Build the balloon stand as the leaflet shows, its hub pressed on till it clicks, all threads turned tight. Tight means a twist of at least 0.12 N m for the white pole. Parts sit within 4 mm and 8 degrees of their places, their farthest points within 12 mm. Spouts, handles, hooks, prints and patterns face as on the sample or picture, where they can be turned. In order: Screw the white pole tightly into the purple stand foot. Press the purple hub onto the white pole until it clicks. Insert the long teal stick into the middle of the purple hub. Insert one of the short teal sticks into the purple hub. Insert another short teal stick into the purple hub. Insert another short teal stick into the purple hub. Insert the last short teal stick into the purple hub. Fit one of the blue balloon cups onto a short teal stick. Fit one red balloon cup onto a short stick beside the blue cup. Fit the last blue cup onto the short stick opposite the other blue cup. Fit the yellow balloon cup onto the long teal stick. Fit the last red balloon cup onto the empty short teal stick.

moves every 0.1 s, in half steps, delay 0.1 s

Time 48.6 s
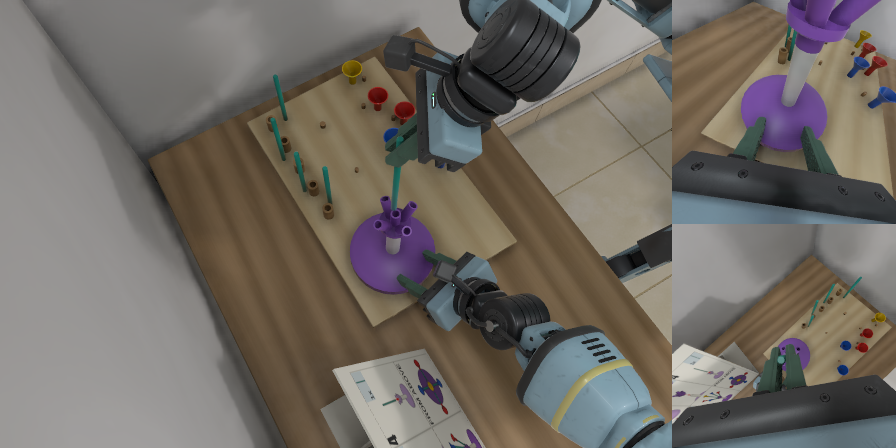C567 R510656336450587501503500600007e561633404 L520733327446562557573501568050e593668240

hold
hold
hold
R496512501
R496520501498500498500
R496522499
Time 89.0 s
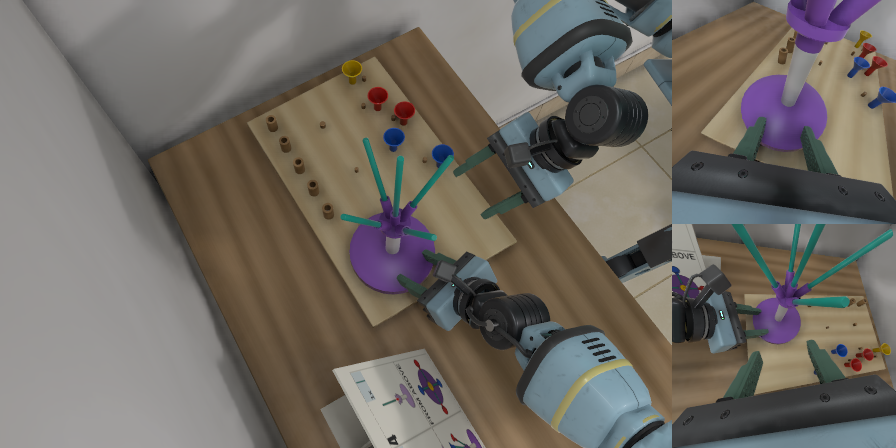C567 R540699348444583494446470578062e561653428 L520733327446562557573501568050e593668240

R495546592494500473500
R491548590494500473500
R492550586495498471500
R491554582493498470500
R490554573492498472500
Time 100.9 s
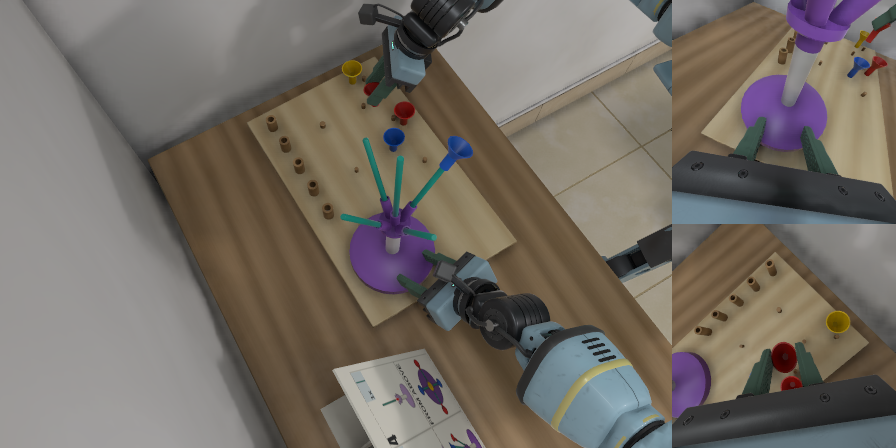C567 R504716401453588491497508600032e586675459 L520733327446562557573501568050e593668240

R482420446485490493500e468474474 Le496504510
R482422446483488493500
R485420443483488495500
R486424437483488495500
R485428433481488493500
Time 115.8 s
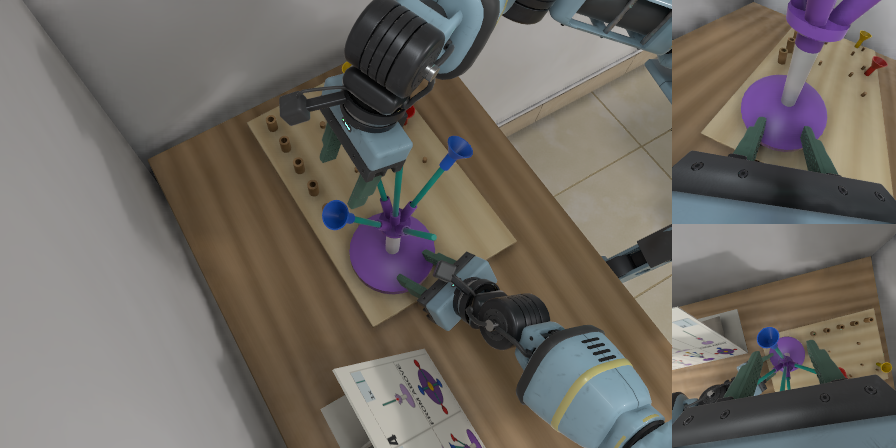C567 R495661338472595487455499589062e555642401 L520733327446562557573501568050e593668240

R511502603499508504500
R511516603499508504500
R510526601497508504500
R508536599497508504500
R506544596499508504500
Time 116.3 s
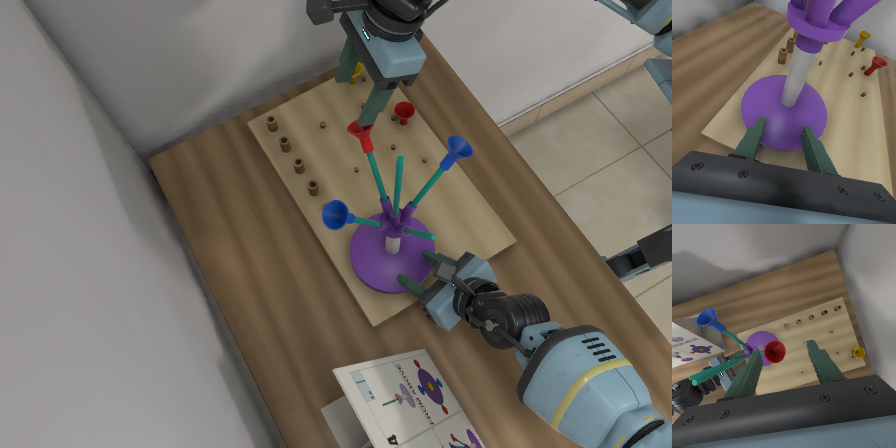C567 R499662363467593487461499592062e560647423 L520733327446562557573501568050e593668240

R505552592499508504500
R506558588497508504500
R504564586497508504500e549540571
R503566582499508504500
R503570578499508504500
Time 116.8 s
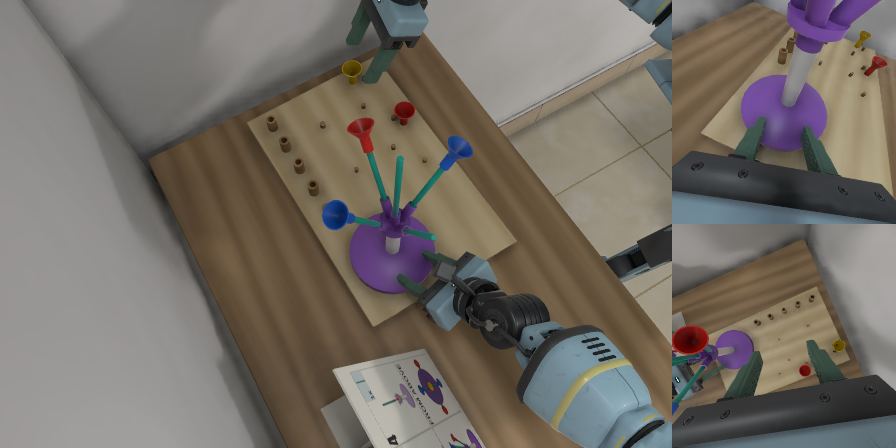C567 R501677389462592488468500595062e571659445 L520733327446562557573501568050e593668240

R501576577499508504500
R500578575497508506500
R500580571497510506500
R499582569499510504500
R497582564499508504500
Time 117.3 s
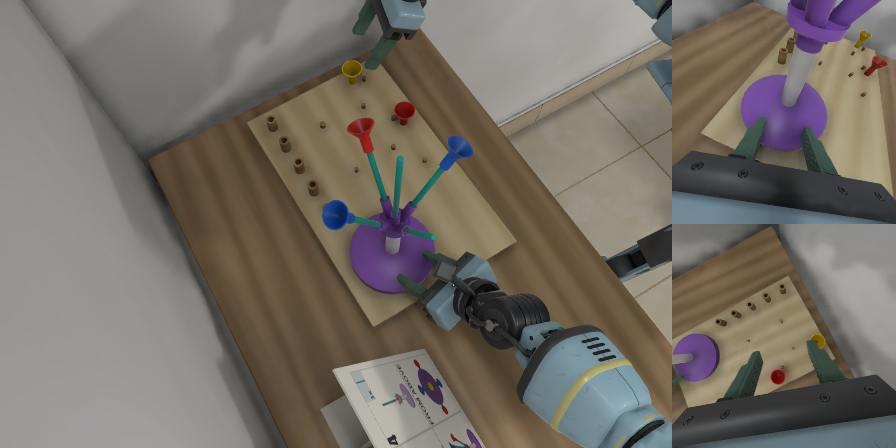C567 R503699411456589490477500597062e589672460 L520733327446562557573501568050e593668240

R496584560497508506500
R495580556497508506500
R495564542499506504500
R494544525500506502500
R494526511
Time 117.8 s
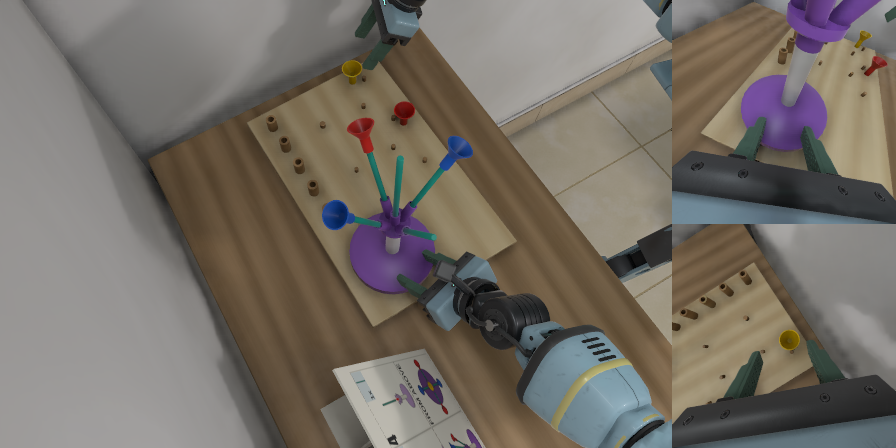C567 R502718425451587491484501599062e597676464 L520733327446562557573501568050e593668240

R495510503
hold
hold
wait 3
R496500499
hold
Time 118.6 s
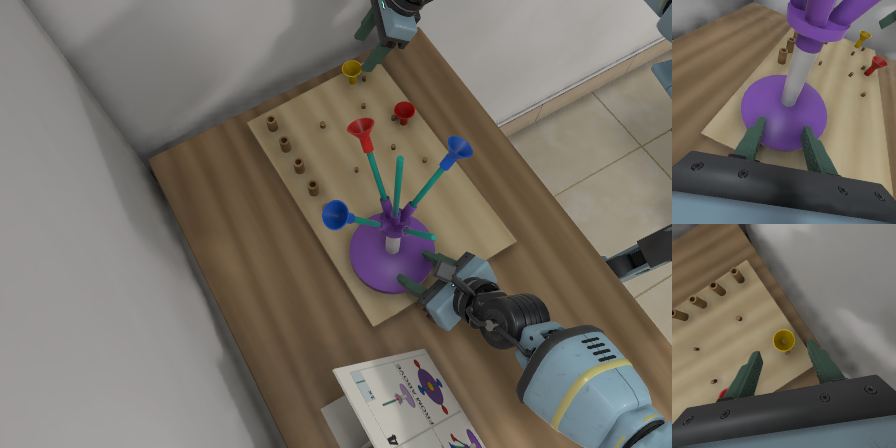C567 R502721427451587492485501599062e597676465 L520733327446562557573501568050e593668240

R498502500
hold
R496506499
R488518498
R482534497500500502500
R476544496
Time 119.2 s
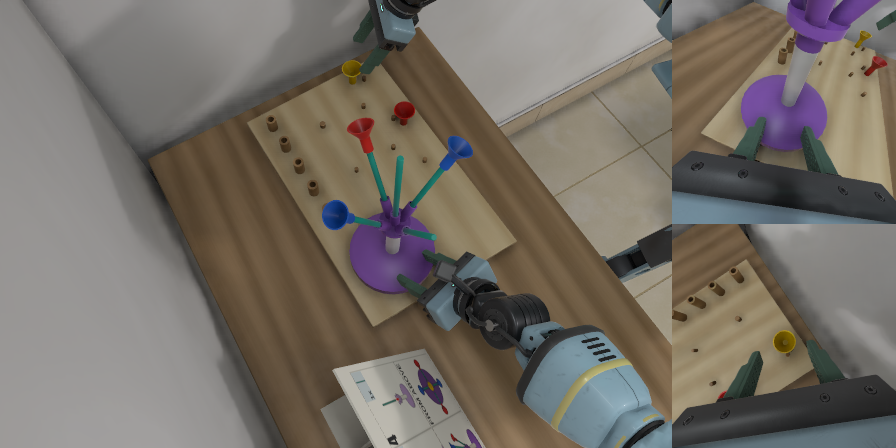C567 R500723426451587492486501599062e597676464 L520733327446562557573501568050e593668240

R472548495
R474542498
R480532497
R490518498
hold
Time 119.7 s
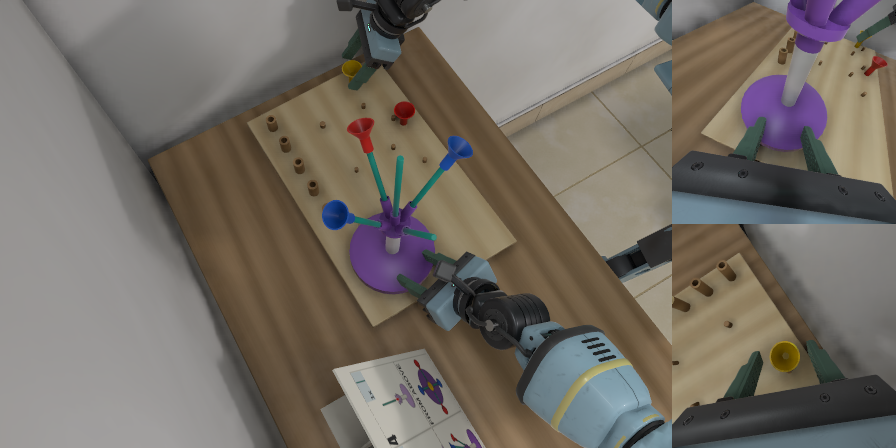C567 R495733425450586492486501599062e592677462 L520733327446562557573501568050e593668240

hold
R496502499500500500466
hold
hold
hold
hold
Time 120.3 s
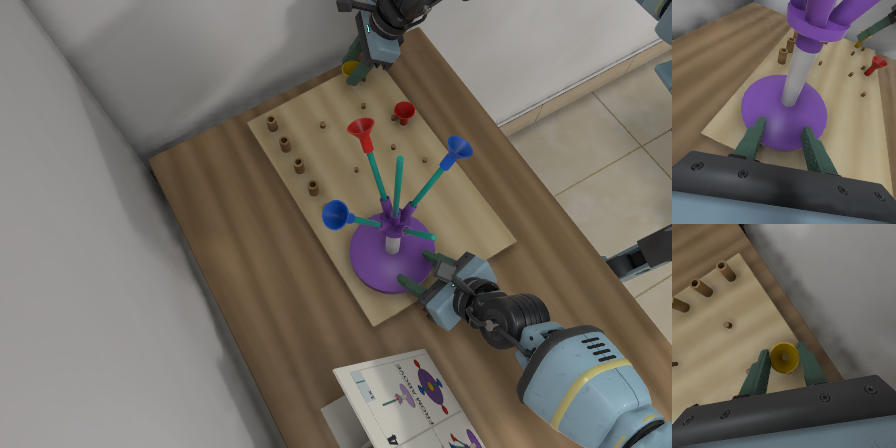C567 R495733425450586492486501599036e592677462 L520733327446562557573501568050e593668240

hold
R498492498
R499472492
R498452473500498498495
R501440445
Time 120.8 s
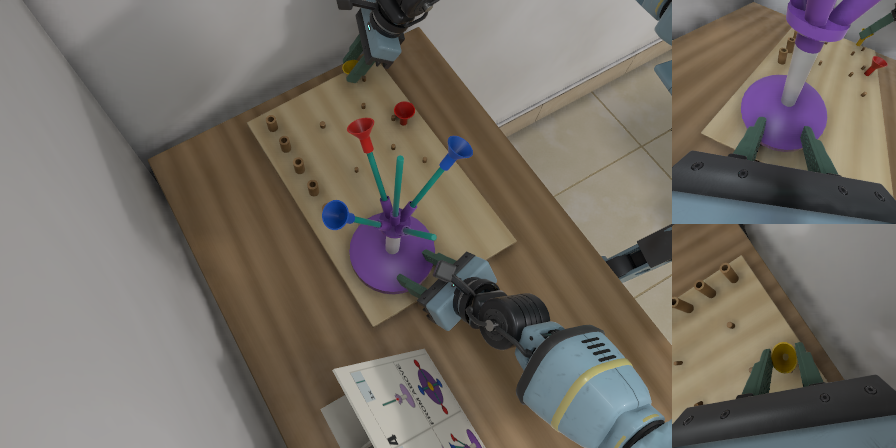C567 R495730424450586492486501599032e592677462 L520733327446562557573501568050e593668240

R504434428500498500500e474482488
R504428424e470480485
R502426425500498500500e465478480
R502426425500496498500e462476473
R503420430e464472470
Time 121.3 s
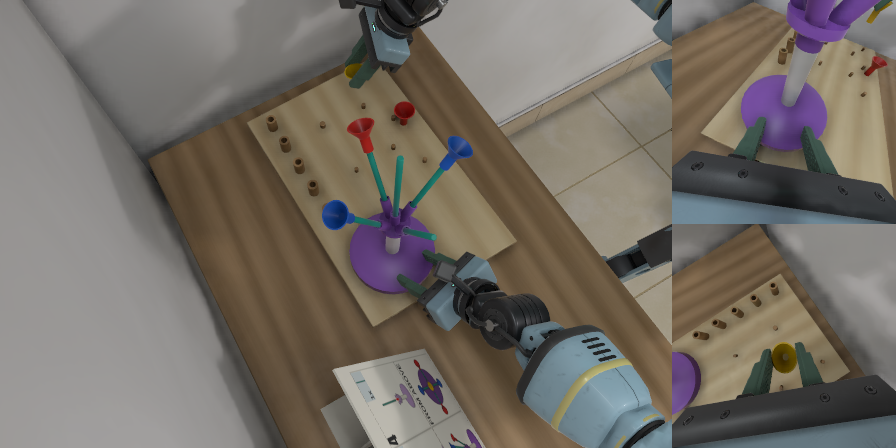C567 R497711406450586491484500599032e585672458 L520733327446562557573501568050e593668240

R503418434500498500500e463466468
R504416436500496500500
R504414436
R504416436500496500500
R507416434500494500500
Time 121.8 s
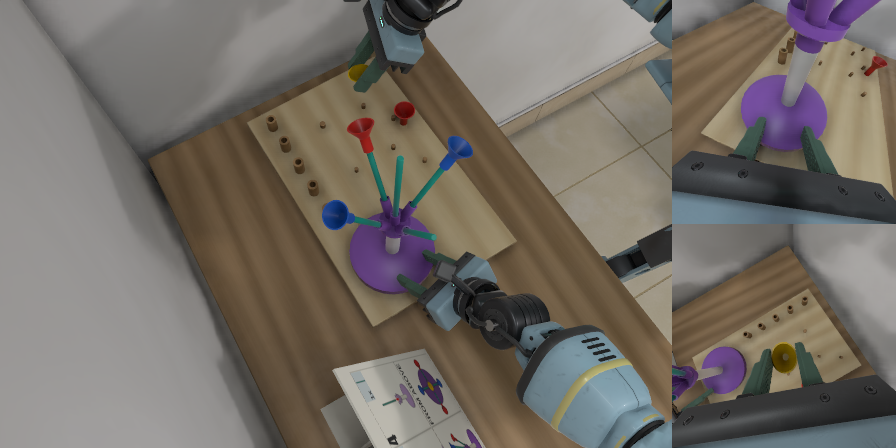C567 R499687388451586490480500598032e574663448 L520733327446562557573501568050e593668240

R509420433
R509422431500496500500
R512428427500494500500e475452445
R513432421500494500500e478448440
R514438415500494500500e478450434
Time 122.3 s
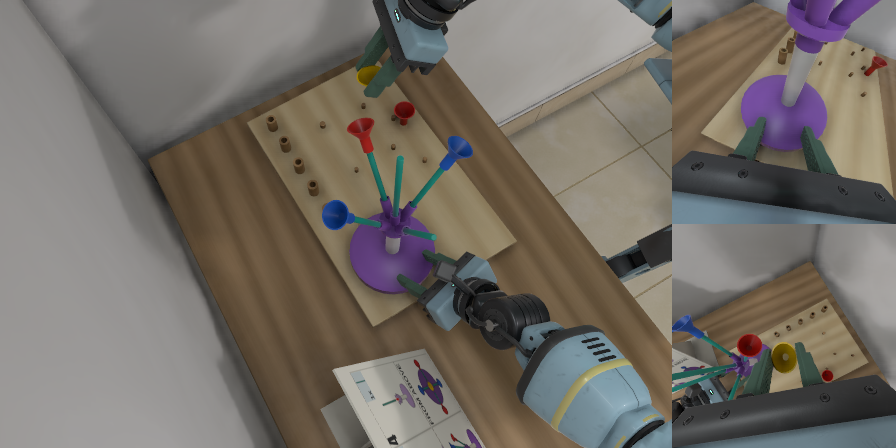C567 R504662366451586487475500597032e564648431 L520733327446562557573501568050e593668240

R517442412498494500500e481454430
R517448410500494500500e485456429
R517456410500494500500
R513470419500494500500
R508484438
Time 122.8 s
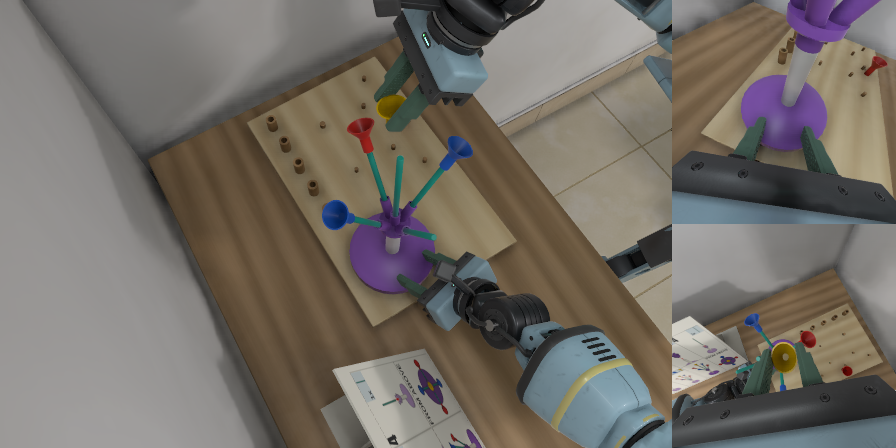C567 R509648344452586485470500595032e561638415 L520733327446562557573501568050e593668240

R504494464498498500500
hold
R496504499
hold
hold
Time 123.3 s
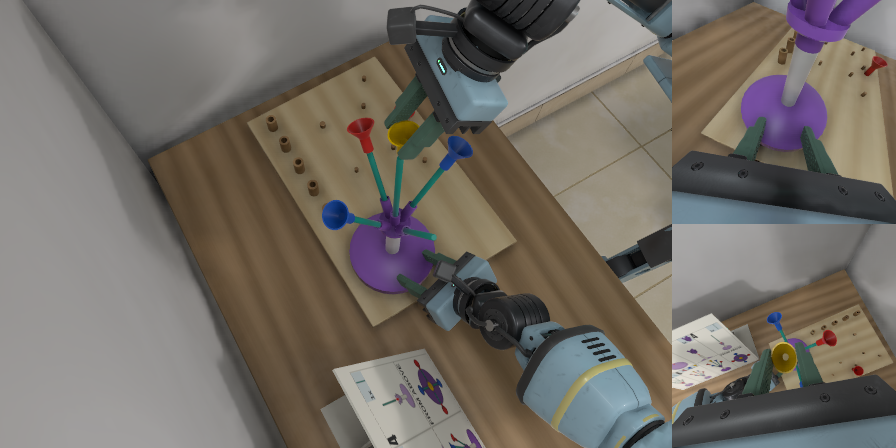C567 R511645335452586484468501595032e560636408 L520733327446562557573501568050e593668240

hold
hold
R494502501
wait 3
R494510499
R492516499498500500500
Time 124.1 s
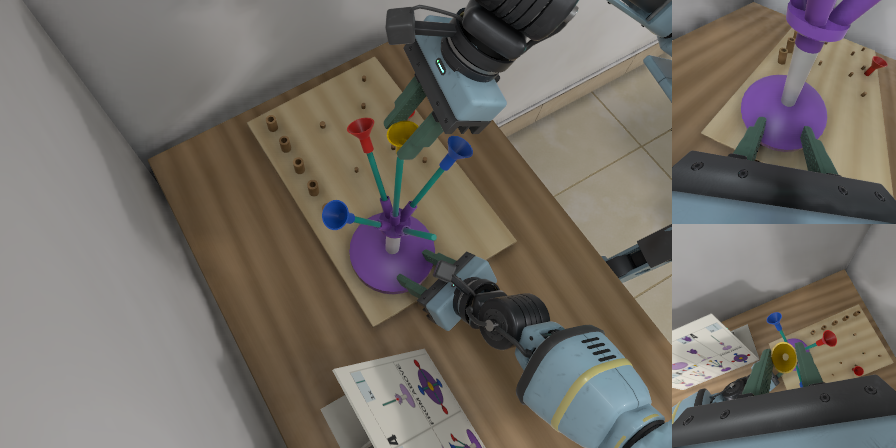C567 R511645335452586484469501595032e560636408 L520733327446562557573501568050e593668240

R494518501
R496516501
R496516499
R496514499
R496510499
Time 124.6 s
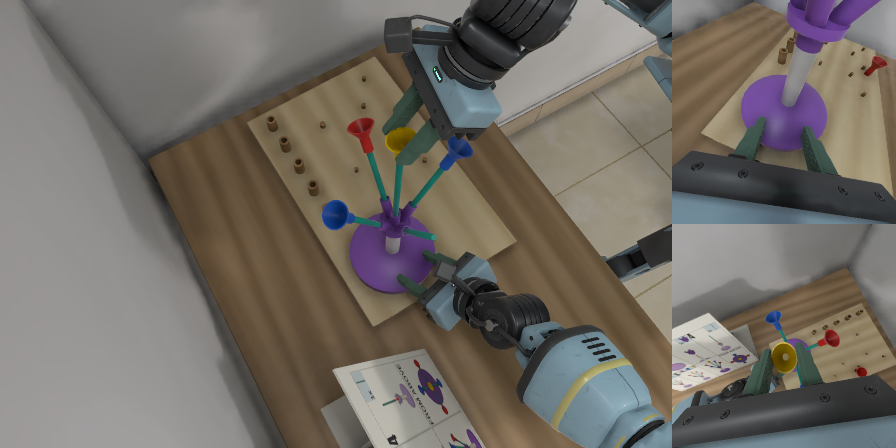C567 R510649335452586483469501595032e559638409 L520733327446562557573501568050e593668240

hold
hold
R494506501500500498504
hold
hold
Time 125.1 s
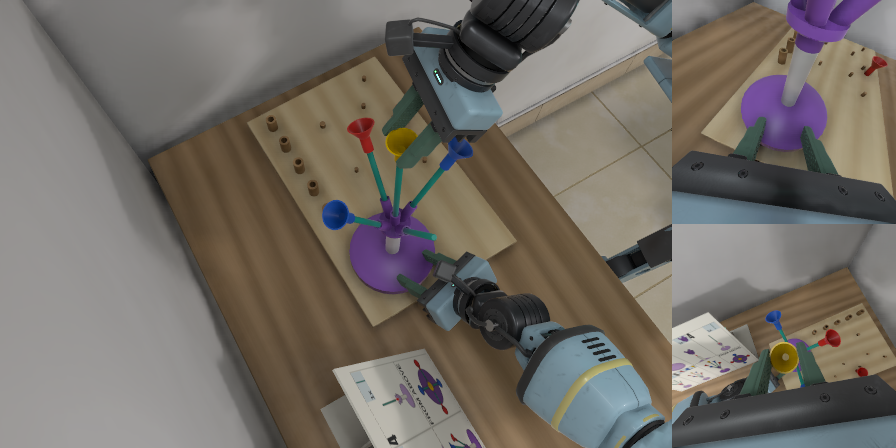C567 R511650335452586483469502595035e559638410 L520733327446562557573501568050e593668240

R496512499500500498490
R496518499
R494524501
R494530501
R492536501500500498500
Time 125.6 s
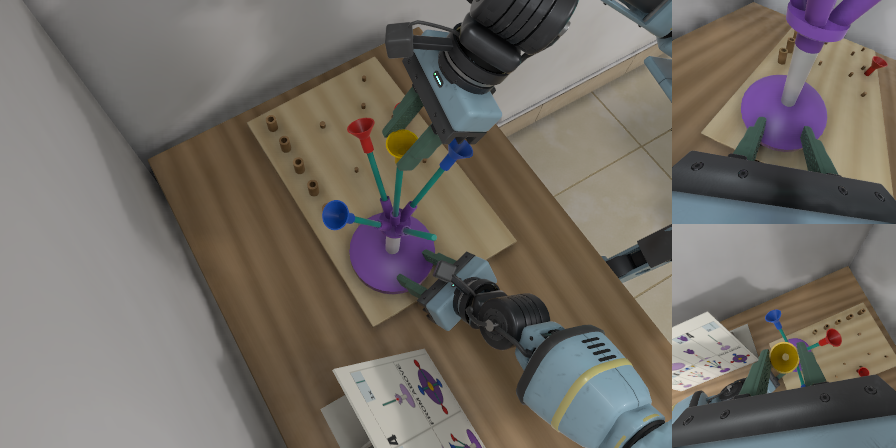C567 R511651335452586482468502595036e559639410 L520733327446562557573501568050e593668240

R492538501
hold
R494526499
hold
hold
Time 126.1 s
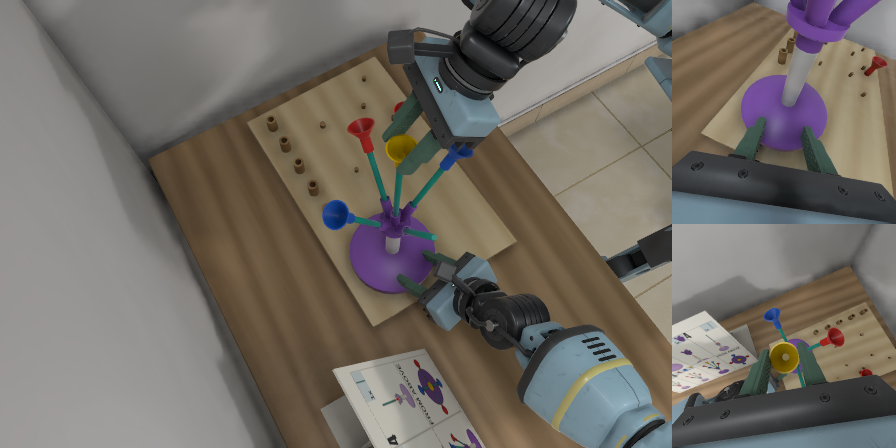C567 R511654335451585481468503595036e559640412 L520733327446562557573501568050e593668240

R492516501
R492508501503500496525
R494506501
R496502501500500498500
hold
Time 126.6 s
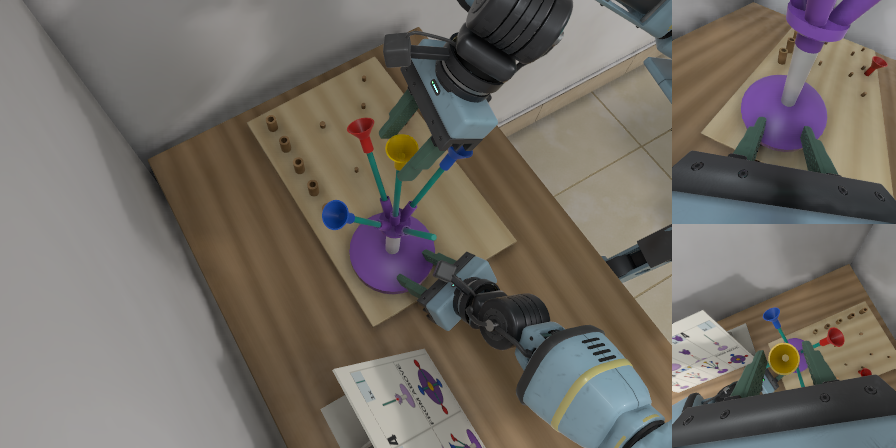C567 R510654335452586482468502595061e558640411 L520733327446562557573501568050e593668240

R498498500
R506482503
R517468509
R528472525e517482521
R535486544
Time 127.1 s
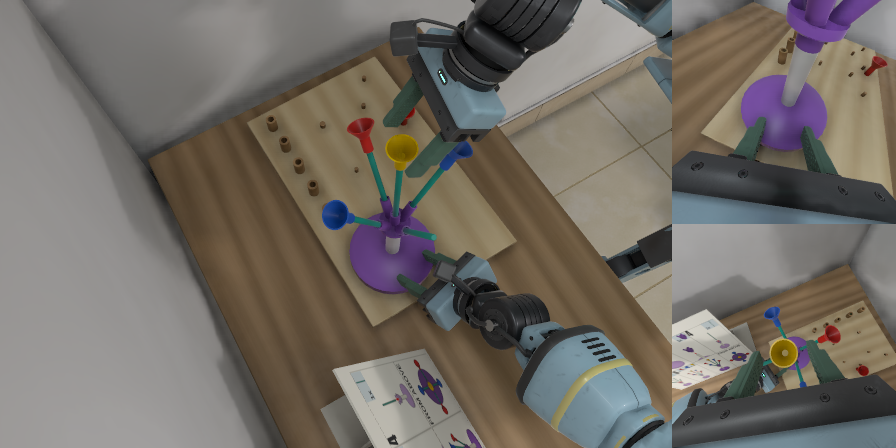C567 R513650336452586482468502595061e559639411 L520733327446562557573501568050e593668240

R538512565
R538536579
R527558581
R516570576502500498500
R505580570
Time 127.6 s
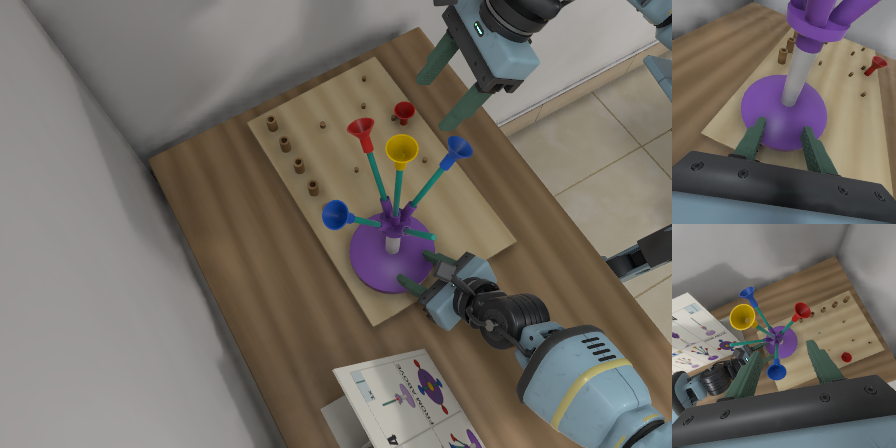C567 R523655354452586482468502595061e566644430 L520733327446562557573501568050e593668240

R499586567
R496586564e540550563
R494588562
R494588560
R496588560502500498500
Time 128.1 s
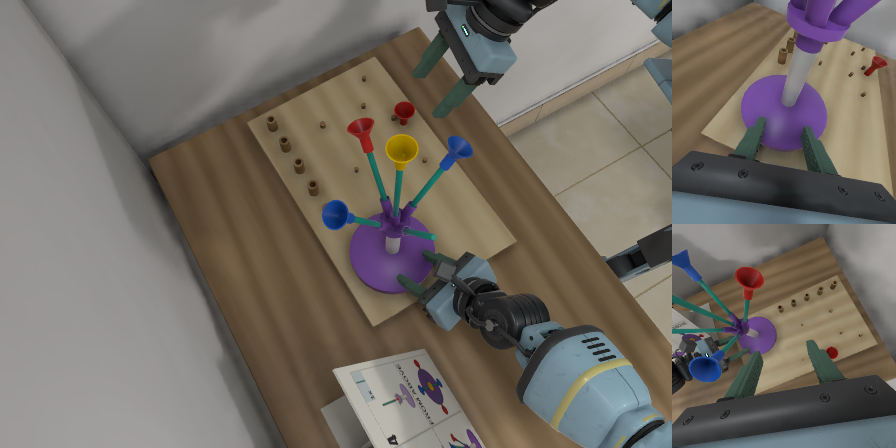C567 R524678372452586483468502595061e576659449 L520733327446562557573501568050e593668240

R496588562
R498586562
R499588565
R502586563
R502584561502500500500
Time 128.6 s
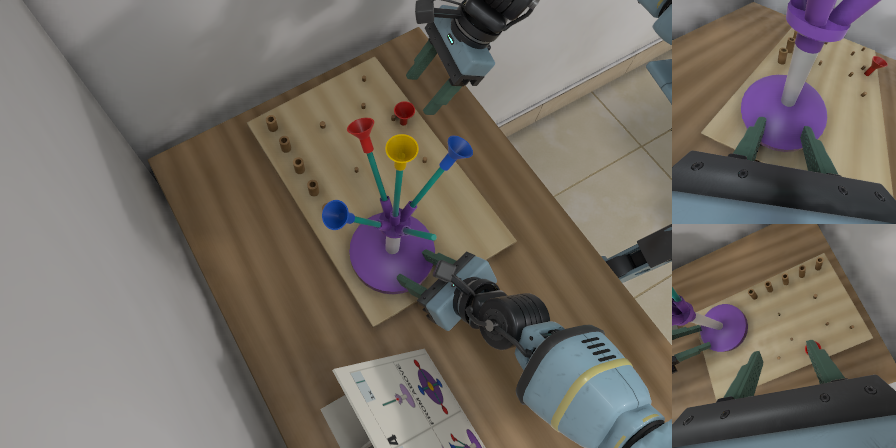C567 R524704391453586483468501595061e595674463 L520733327446562557573501568050e593668240

R503578557
R501562545
R499544530500500498500
R498524514
hold
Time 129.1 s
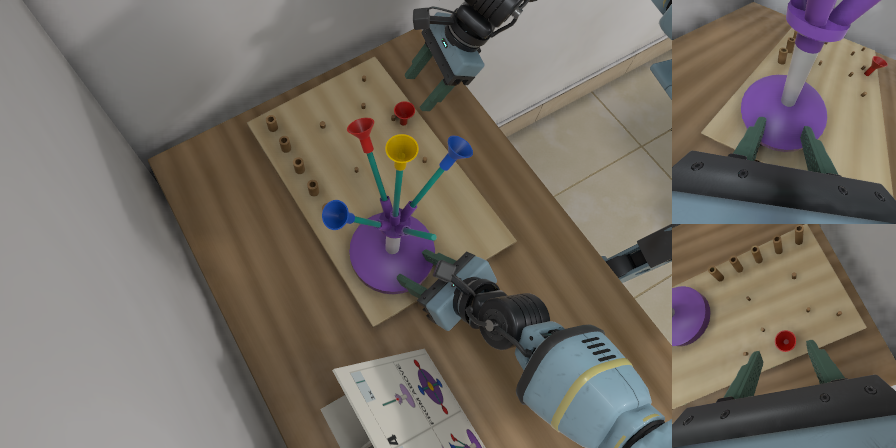C567 R525720403453587484468500595061e604677467 L520733327446562557573501568050e593668240

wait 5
R498502500
hold
hold
R488516496
R481532493
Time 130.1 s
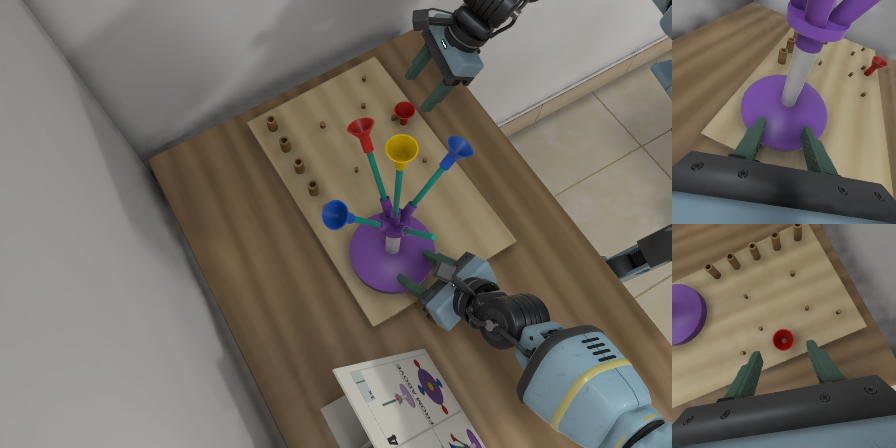C567 R525722403453587484469500595061e604677467 L520733327446562557573501568050e593668240

R475544490
R473548492
R475542494
R481532495
R488518496
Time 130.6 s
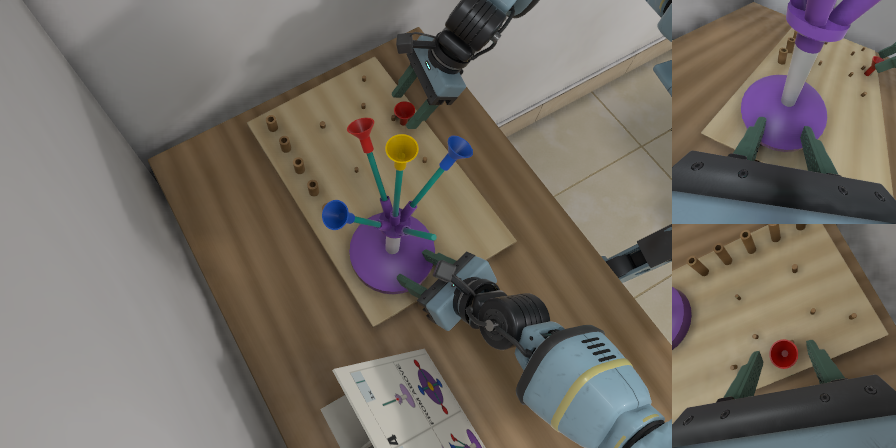C567 R519732401453587484468500595061e598677465 L520733327446562557573501568050e593668240

hold
hold
R498502500500500500466
hold
hold
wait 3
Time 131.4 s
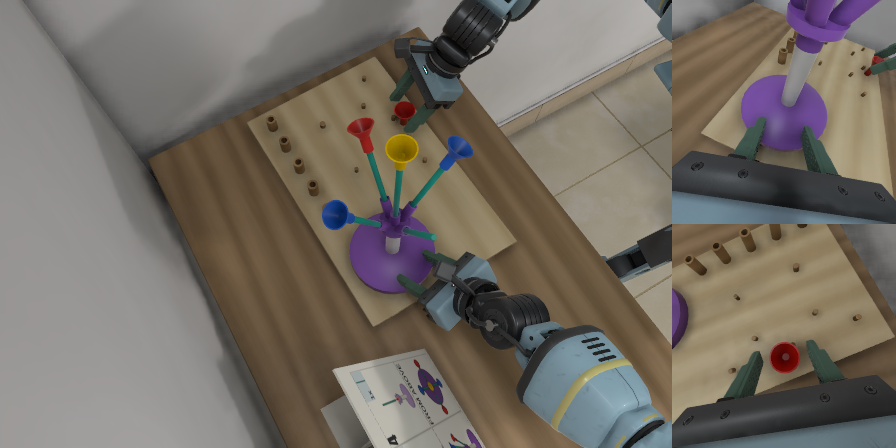C567 R519733401453587484468500595056e597677465 L520733327446562557573501568050e593668240

hold
hold
R498498500
R498480498
R503460492
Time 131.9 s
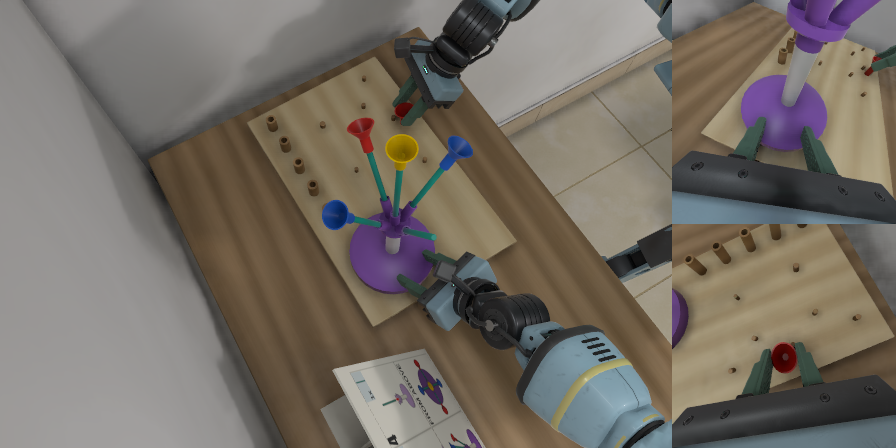C567 R519733401453587484468500595032e598677465 L520733327446562557573501568050e593668240

R516440476502498500500
R527426460504496503500
R532422451506496503500
R535422449508496501500
R533422447508496501500e459474479 Le494506509
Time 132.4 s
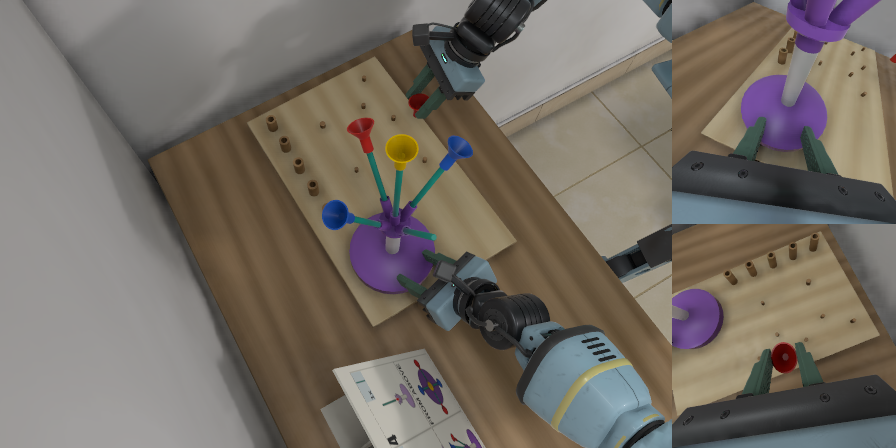C567 R525715393451586485466497594032e595675464 L520733327446562557573501568050e593668240

R533422447506496501500e454466472
R531420446508494501500e451460468
R529422444508494501500e444454456
R526422441510494504500e443446450
R522422441510494504500e447438443
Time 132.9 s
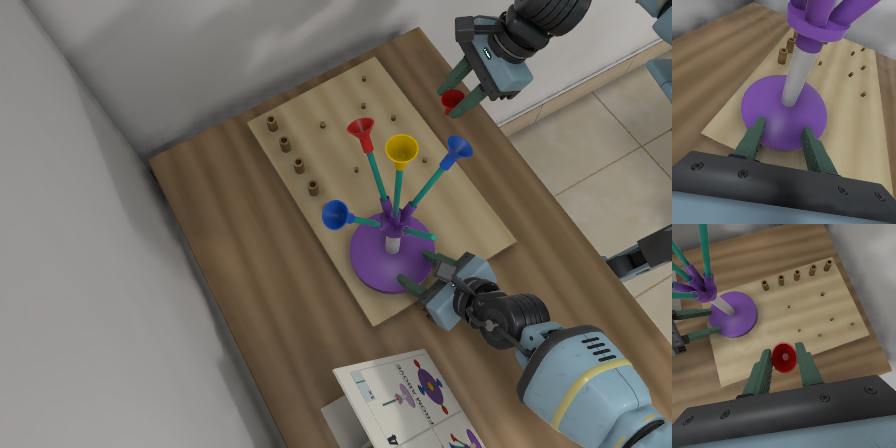C567 R536690377450586490462488592032e579662452 L520733327446562557573501568050e593668240

R519424436510492502500
R515426434510492502500
R508432428512492504500
R503436421512492504500
R494444416512490504500e469436404
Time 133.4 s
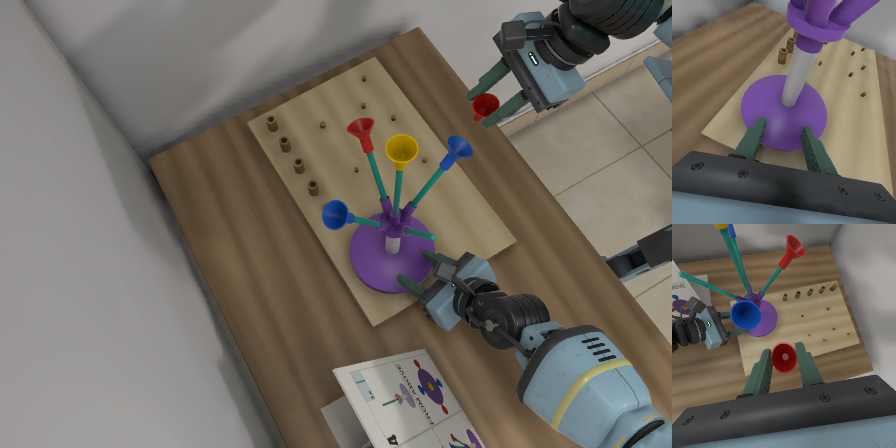C567 R541671360448585495456478587032e568648436 L520733327446562557573501568050e593668240

R484454412513490504500e475444405
R473470408513490504500e478456399
R463484405513490506500
R454498407515490507500
R450510409515488507500
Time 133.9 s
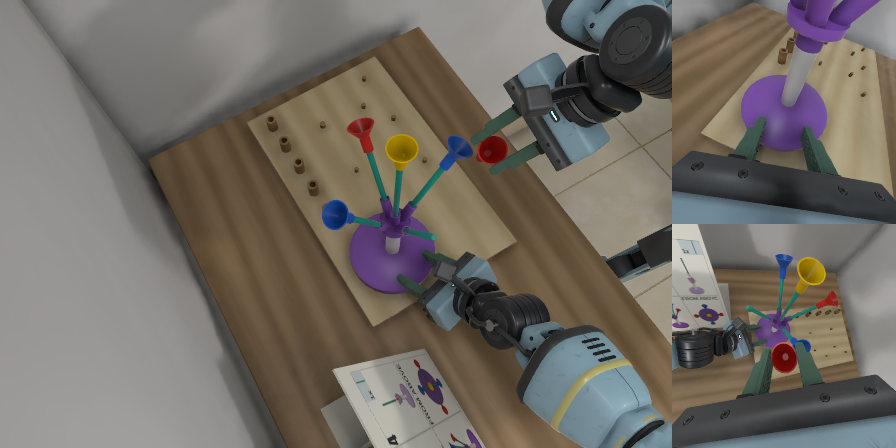C567 R537660335444583502450465579032e561634409 L520733327446562557573501568050e593668240

R449522415515488507500
R450530423513488506500
R458530445512492504500
R469526467508494503500
R482516485
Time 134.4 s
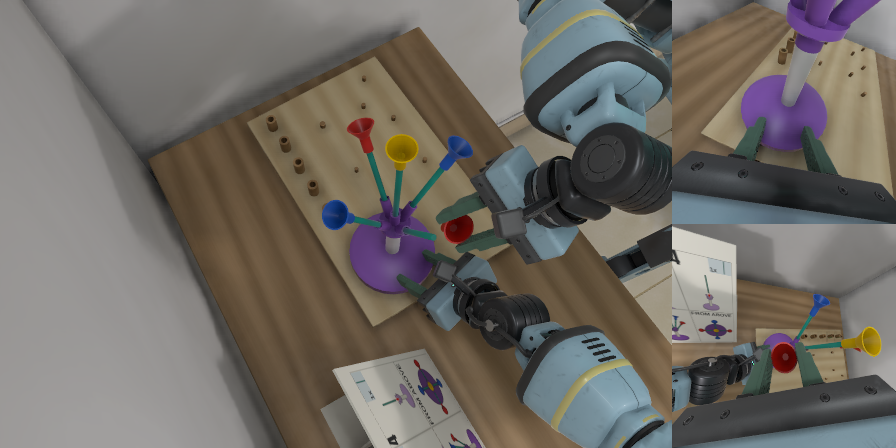C567 R525664314440580508445452569032e558634385 L520733327446562557573501568050e593668240

hold
hold
hold
hold
R493510503
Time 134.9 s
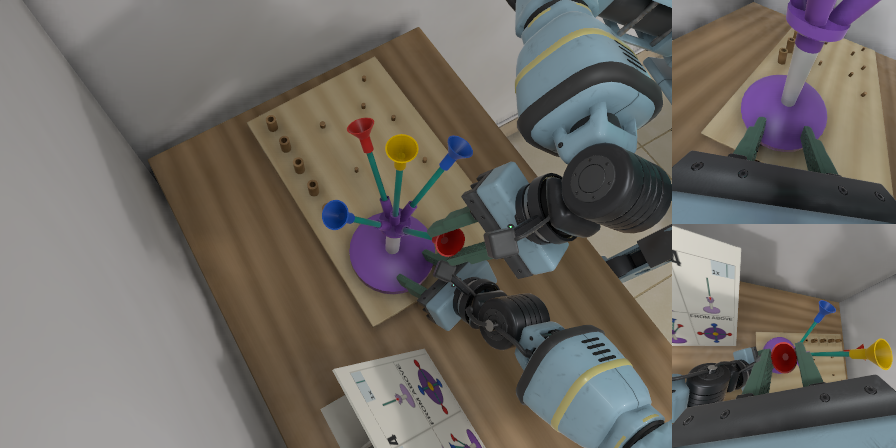C567 R524666312439579508445451567032e558635384 L520733327446562557573501568050e593668240

R493516505
R493516507
R493514507
R493512505
R493512505
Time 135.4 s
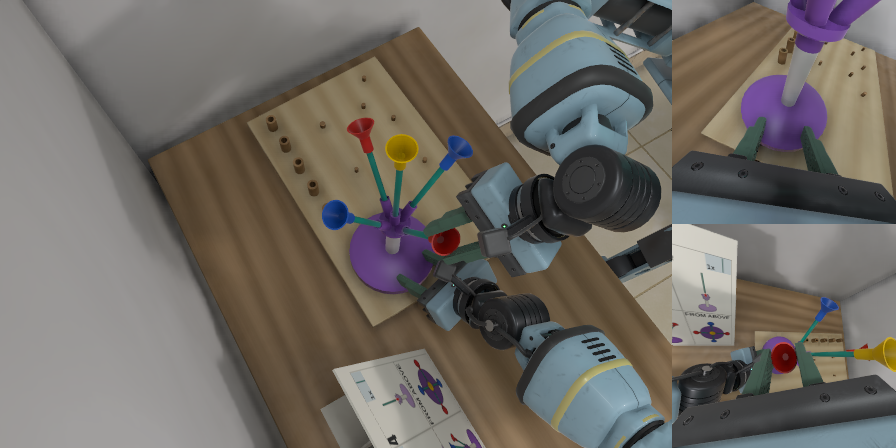C567 R523670313439579508445451567032e557637385 L520733327446562557573501568050e593668240

hold
hold
R494506501502502498500
R496504501
hold
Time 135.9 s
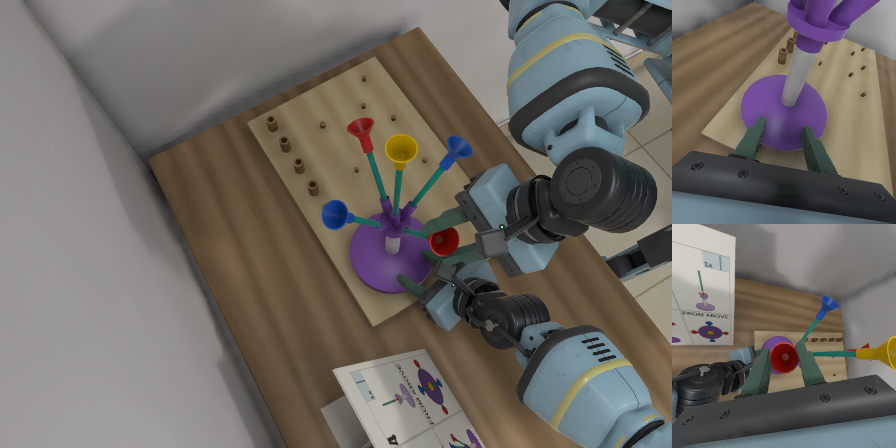C567 R523670314439579509445450567035e556637385 L520733327446562557573501568050e593668240

hold
R493508503
R493512505
R490518509
R488522510500500500500
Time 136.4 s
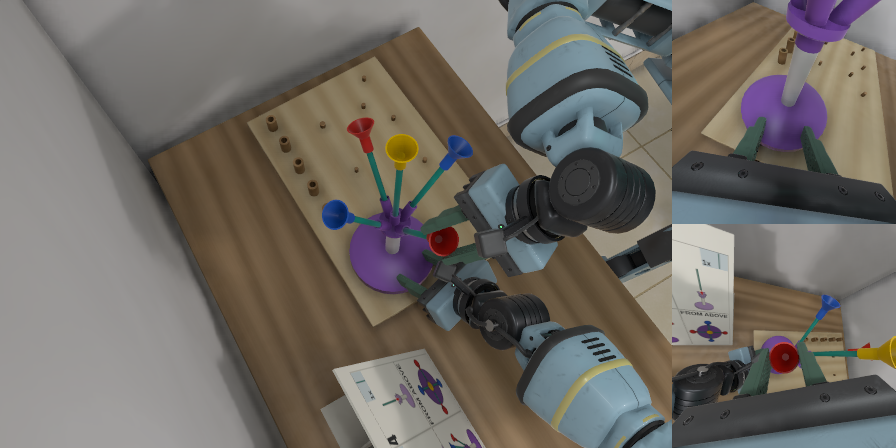C567 R522671314439579508445450567037e556637386 L520733327446562557573501568050e593668240

R486526512
R486524512500500500500
R489520508
R489520508
hold
